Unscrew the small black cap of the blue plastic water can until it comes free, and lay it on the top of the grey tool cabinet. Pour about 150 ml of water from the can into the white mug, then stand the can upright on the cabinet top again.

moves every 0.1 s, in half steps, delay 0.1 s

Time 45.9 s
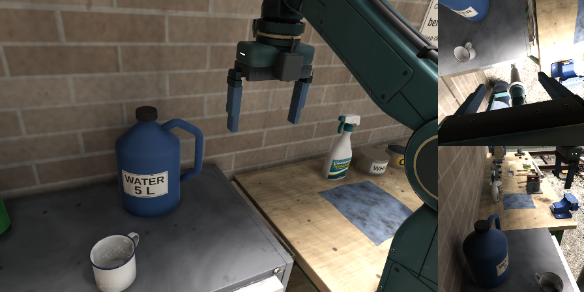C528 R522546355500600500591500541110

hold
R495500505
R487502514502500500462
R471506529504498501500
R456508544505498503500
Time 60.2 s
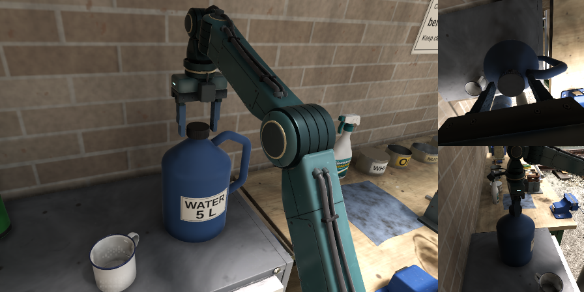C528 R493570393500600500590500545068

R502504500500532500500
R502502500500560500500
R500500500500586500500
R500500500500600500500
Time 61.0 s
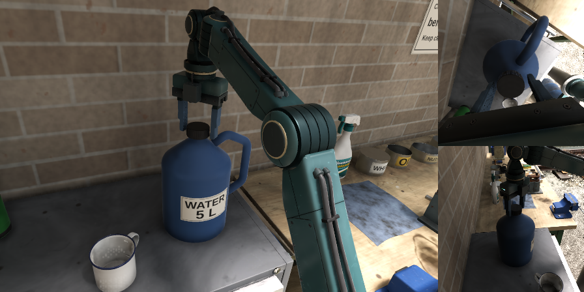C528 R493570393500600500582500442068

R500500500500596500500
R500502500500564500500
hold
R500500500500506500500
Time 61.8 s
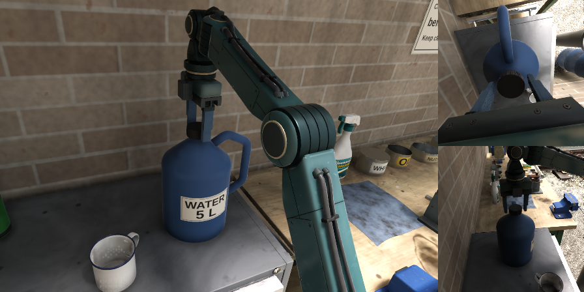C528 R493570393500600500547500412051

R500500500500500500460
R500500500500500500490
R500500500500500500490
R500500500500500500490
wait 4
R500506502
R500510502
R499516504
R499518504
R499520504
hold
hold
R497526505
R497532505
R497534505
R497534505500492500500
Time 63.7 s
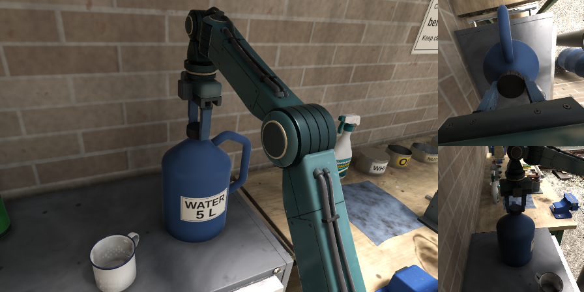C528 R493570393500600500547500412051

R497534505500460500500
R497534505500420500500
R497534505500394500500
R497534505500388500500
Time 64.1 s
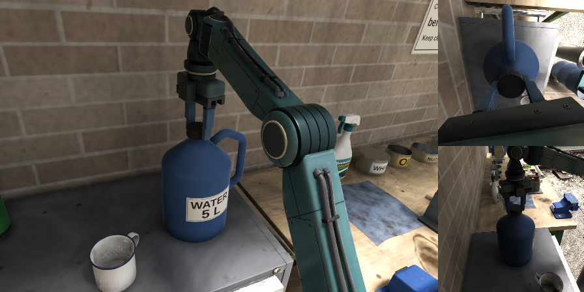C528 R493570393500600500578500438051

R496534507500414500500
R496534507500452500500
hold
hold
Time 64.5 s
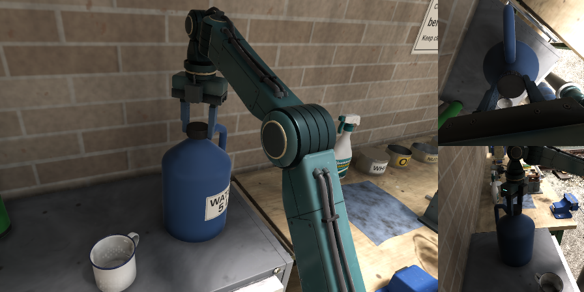C528 R493570393500600500595500470051

R497532505
R500518502
R500504500500496500500
R500500500500508500500
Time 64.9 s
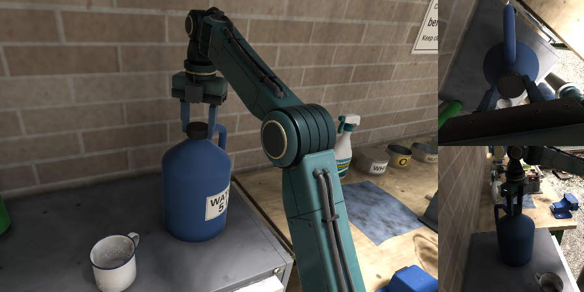C528 R493570393500600500595500470051

R500500500500524500500
R500500500500546500500
R500500500500564500500
R500500500500572500500
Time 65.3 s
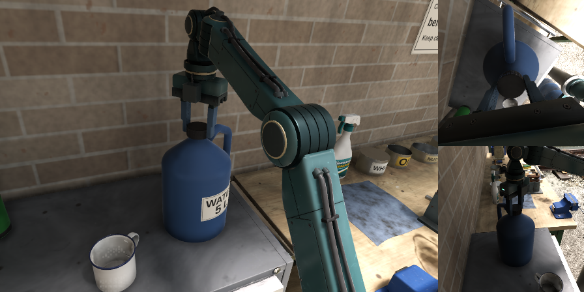C528 R493570393500600500585500448051

R500500500500572500500
R500500500500560500500
R500500500500546500500
R500506500500526500500
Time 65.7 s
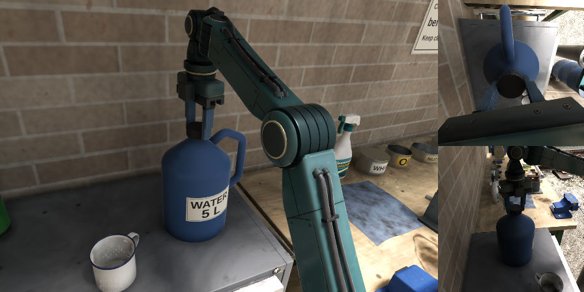C528 R493570393500600500558500419051

R500510502
R499516504500504500500
R499518504
R497520503
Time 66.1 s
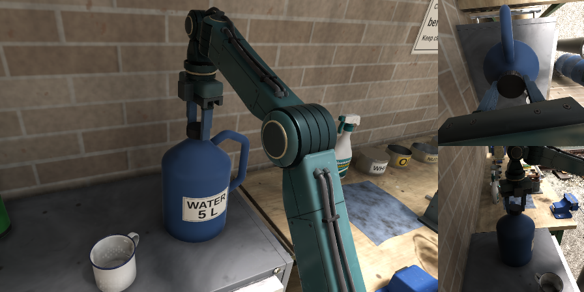C528 R493570393500600500555500416051

hold
hold
R497526505
R497532505
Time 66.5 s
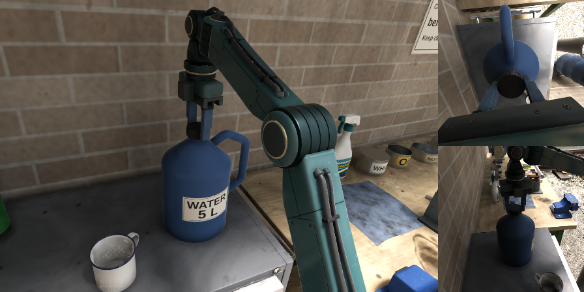C528 R493570393500600500555500416051

R496534507
R496534507500496500500
R496534507500462500500
R496534507500422500500
R497534505500394500500
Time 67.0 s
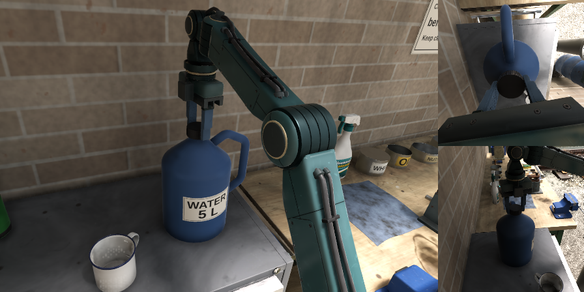C528 R493570393500600500571500430051

R497534505500388500500
R497534505500414500500
R497534505500452500500
hold
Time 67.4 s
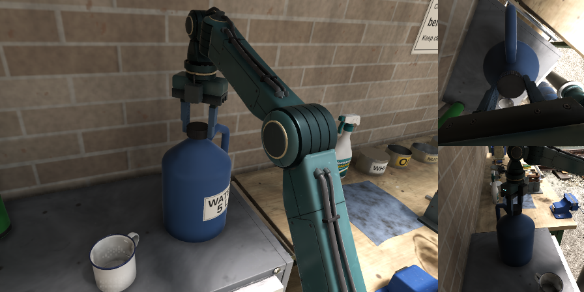C528 R493570393500600501597500475051

hold
R497532505
R497518503
R500504500500494500500
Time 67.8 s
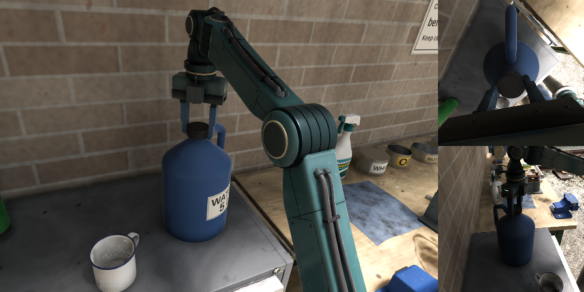C528 R493570393500600500597500477051

R500500500500506500500
R500500500500524500500
R500500500500550500500
R500500500500568500500
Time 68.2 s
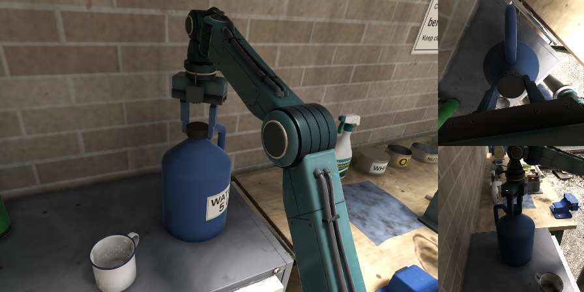C528 R493570393500600500593500464051

R500500500500576500500
R500500500498574500500
R500500500498562500500
R500500498500546500500
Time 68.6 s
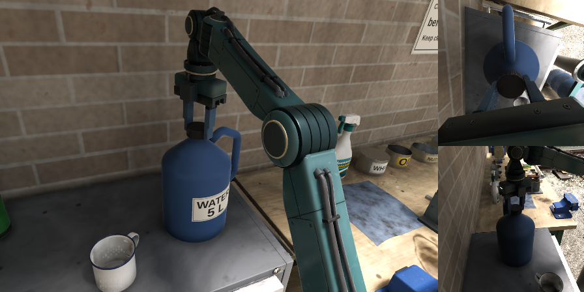C528 R493571393500600501569500428051

R500506498500528500500
R500510502
R499516504
R499518504
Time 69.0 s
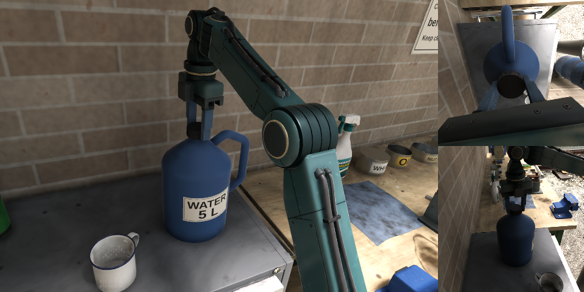C528 R493571393500600501557500418051

R499520504
hold
hold
R497526505
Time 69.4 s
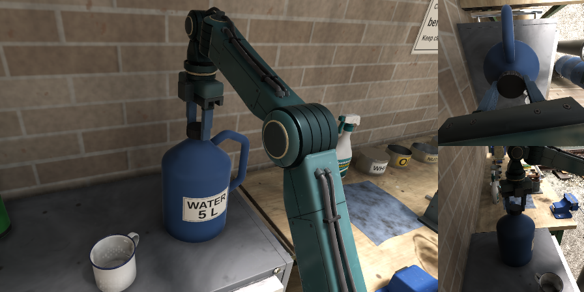C528 R493571393500600501557501418051

R496532507
R496534507
R496534507498494500500
R496534507498460500500
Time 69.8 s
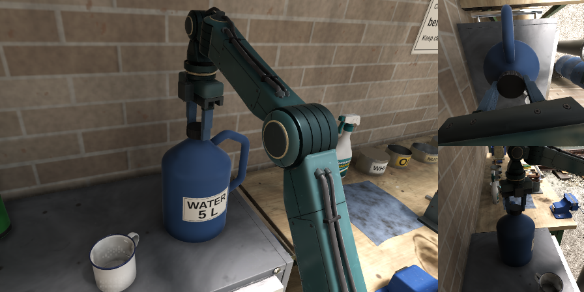C528 R493571393500600501557501418051

R496534507498420500500
R497534505498392500500
R497534505498386500500
R497534505498414500500
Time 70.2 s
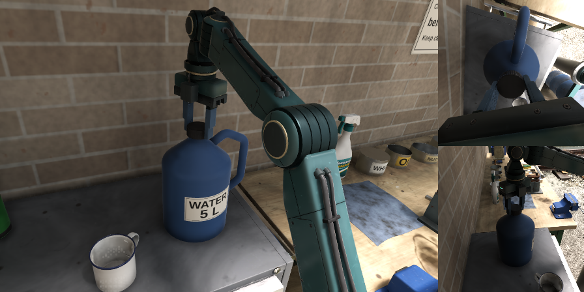C528 R493570393500600501590501455051

R497534505498456498500
R497536503498484498500
hold
hold
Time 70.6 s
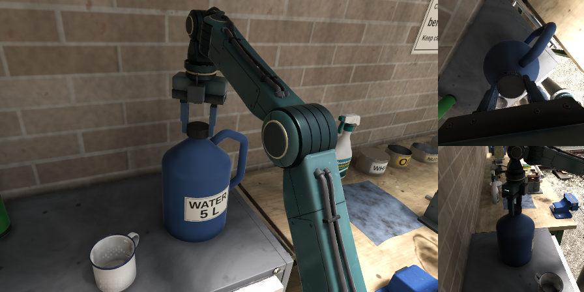C528 R493570393499600501598501482051

R500518502498482498500
R500504498498462498500
R500500498498434498500
R500500498498410498500
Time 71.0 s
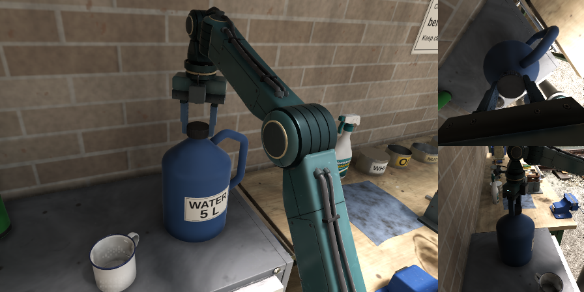C528 R493570393499600501600501498051

R500498498498396498500
R500498498500394498500
R500498498500394498500
R500498498500396498500
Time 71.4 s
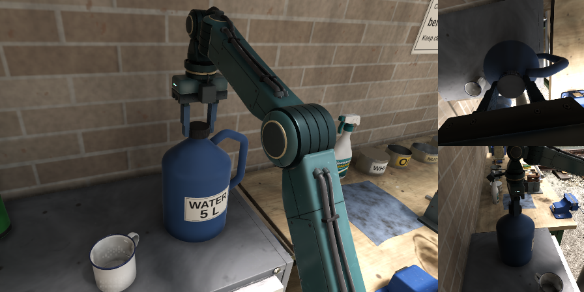C528 R493570393499600500578500562051

R502498500500396498500
R502498500500396498500
R502498500500394498500
R502498500502394498500
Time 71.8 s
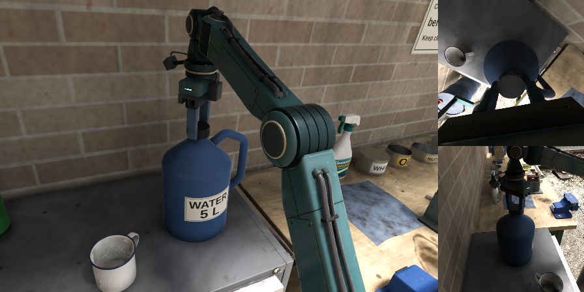C528 R493570393499600500518501598051

R502498500502396498500
R502498500502396498500
R502498500502396498500
R502498502502396500500
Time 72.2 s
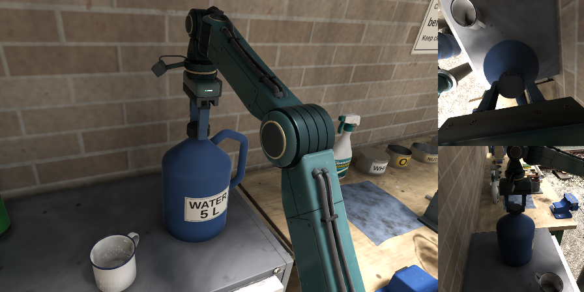C528 R493570393500600499442500581051

R502498502502396500500
R500498502502396500500
R500498502502396500500
R500498502502396500500
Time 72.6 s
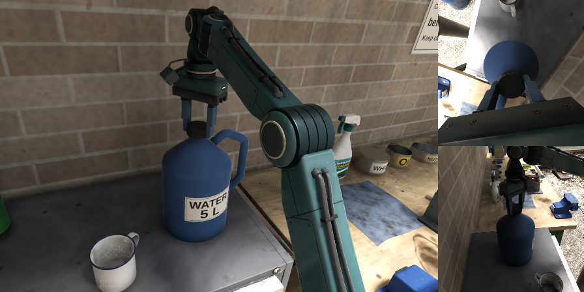C528 R493570393500600499405501531051

R500498502502406500513
R500500502502440500500
hold
hold
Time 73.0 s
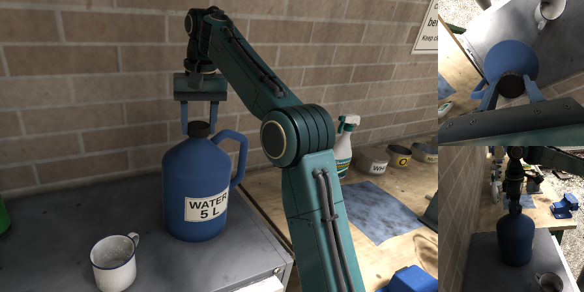C528 R493570393501600500402501479053

hold
hold
R500500500500510500500
R500500500500544500500
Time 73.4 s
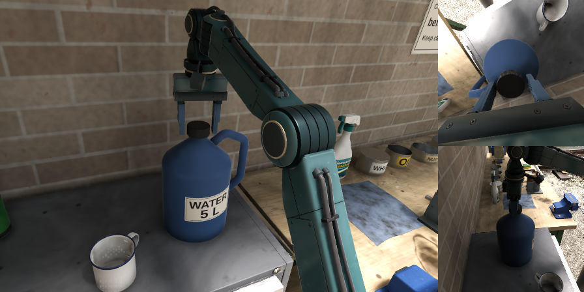C528 R493570393500600500401500484064

R500500500500578502500
R500500500500596502500
R500500500500602500500
R500500500500602500500
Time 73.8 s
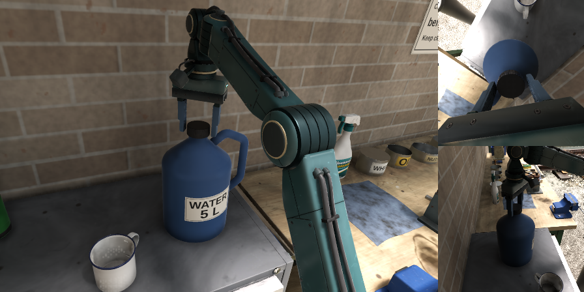C528 R493570393500600500412500547064

R500500500500604500500
R500500500500604500500
R500500500500602500500
R500500500500602500500
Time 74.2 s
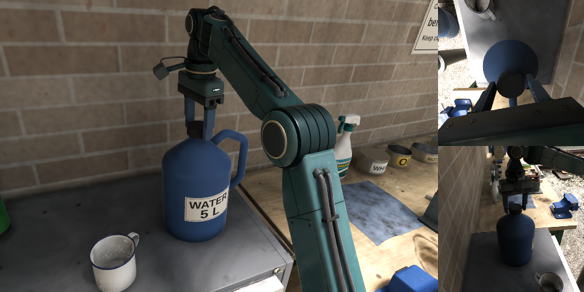C528 R493570393500600500456500590064

R500500500500602500500
R500500500500602500500
R500500500500602500500
R500500500500602500500
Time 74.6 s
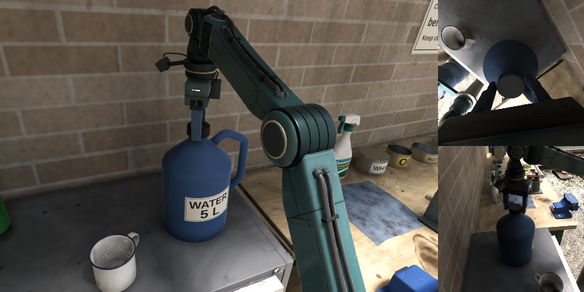C528 R493570393500600500533499595064

R500500500500602502500
R500500500500604502500
R500500500500604500500
R500500500500604500500
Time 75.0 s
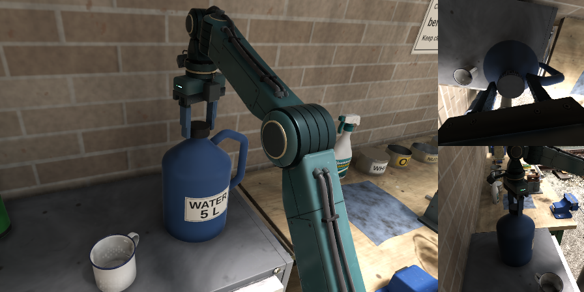C528 R493570393500600500586500550064

R500500500500602500500
R500500500500602500500
R500500500500602500500
R500500500500602500500
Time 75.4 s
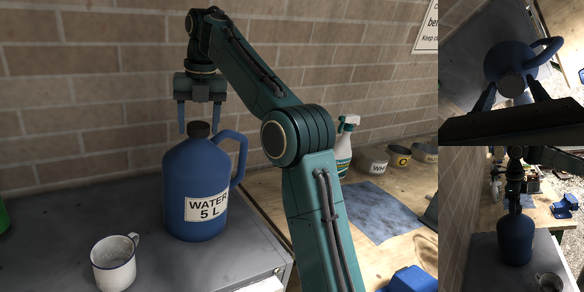C528 R493570393500600500600500491064

R500500500500604500500
R500500500500604500500
R500500500500602500500
R500500500500602500500
